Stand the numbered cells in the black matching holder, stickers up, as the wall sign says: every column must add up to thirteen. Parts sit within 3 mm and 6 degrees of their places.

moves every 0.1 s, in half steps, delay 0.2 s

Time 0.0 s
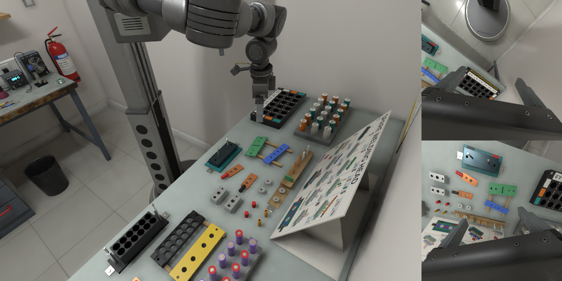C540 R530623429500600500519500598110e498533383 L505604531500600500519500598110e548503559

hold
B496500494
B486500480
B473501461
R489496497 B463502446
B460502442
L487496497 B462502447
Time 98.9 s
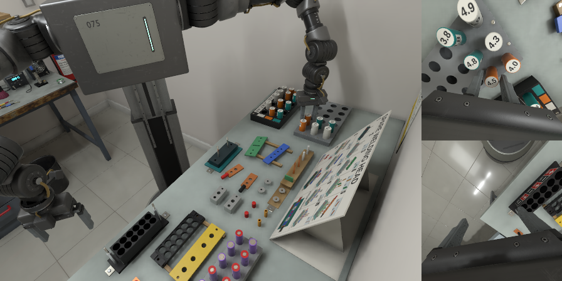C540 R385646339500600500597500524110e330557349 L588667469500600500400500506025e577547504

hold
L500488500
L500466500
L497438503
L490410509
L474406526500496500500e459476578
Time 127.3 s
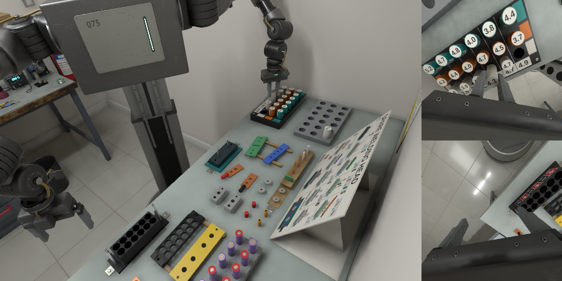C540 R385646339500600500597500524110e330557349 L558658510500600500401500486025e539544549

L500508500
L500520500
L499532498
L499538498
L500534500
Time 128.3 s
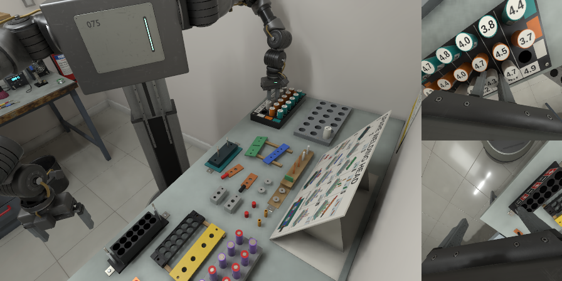C540 R385646339500600500597500524110e330557349 L558667510500600500401500486025e540551548

hold
L500500500500500500513
hold
hold
hold
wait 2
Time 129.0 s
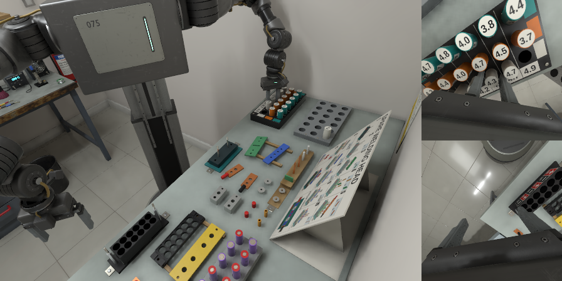C540 R385646339500600500597500524110e330557349 L558667510500600500401500486038e540552548

L500484500
L500456500e495468504
L508438485500502500500e508452498
L526434458500506500500e535456478
L542450428500512500500e562472454
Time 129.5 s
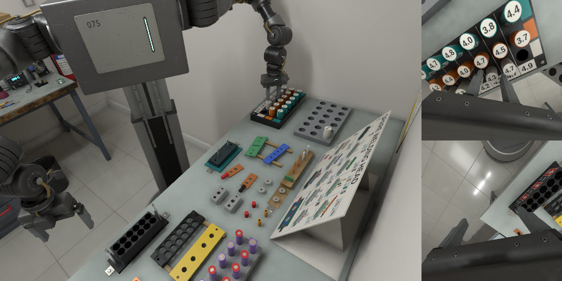C540 R385646339500600500597500524110e330557349 L559660509500600500401500487038e540546548

L554476410501514502500e579494434
L561494398501514502500e588512421
L563500397500514500500e583516417
L561500398500514500500e575516411
L559500398500514500500e568514410
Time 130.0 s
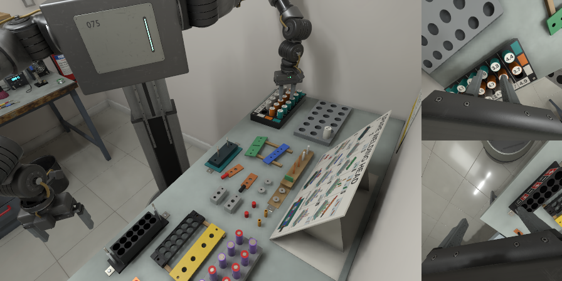C540 R386646339500600500597500524110e330557349 L573653487500600500400500498038e559544532

L559498400500514500500e560514409
L563498397499514498500e555510406
L561500398499514498500e548508404
L559502400500514500500e541512401
L558508403500514500500
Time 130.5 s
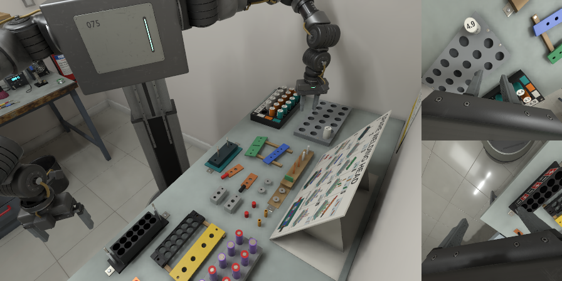C540 R385646339500600500597500524110e330557349 L588653462500600500401500510038e575547509

L550526418499512498500
L534544443499510498500
L517556472
L505554495
L499542502
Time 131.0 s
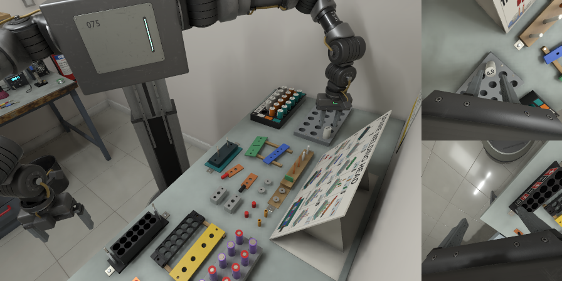C540 R385646339500600500597500524110e330557349 L600661443500600500402500520038e582549485

L499522502
L500508500
hold
L500500500
hold
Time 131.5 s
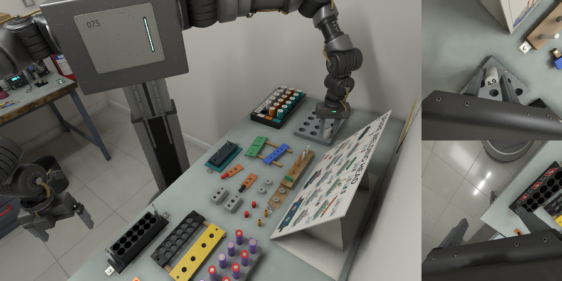C540 R385646339500600500597500524110e330557349 L600667444500600500402500520038e583551481

L499500502500500500462
hold
L500498500
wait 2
L500500500
L500496500
